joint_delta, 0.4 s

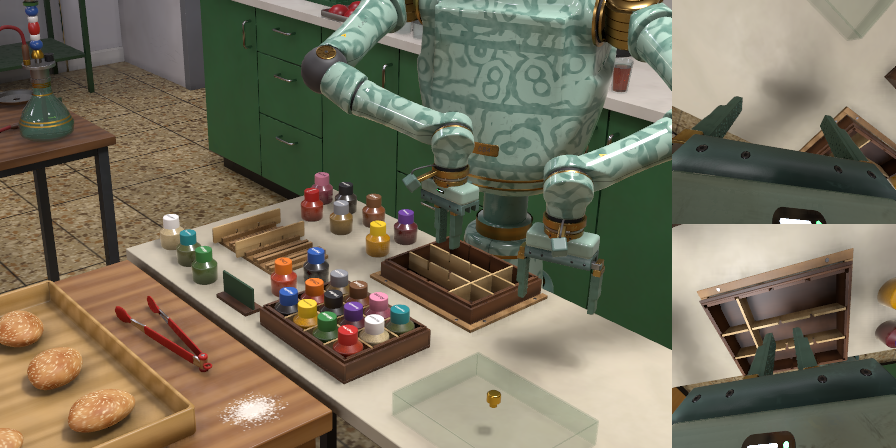R joints 77 9 -106 98 96 -89 -38, 346 12 111, -1 0 -100, -37 -93 0, 26. L joints 74 45 -94 87 102 -85 69, 484 275 119, 0 0 -100, 0 -100 0, 110. Torso joints 424. Base. Camera 1941 694 916, -79 -46 -41, -50 86 0

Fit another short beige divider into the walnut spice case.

R510678486618466521437500 L500500500500500500501500 B500500500
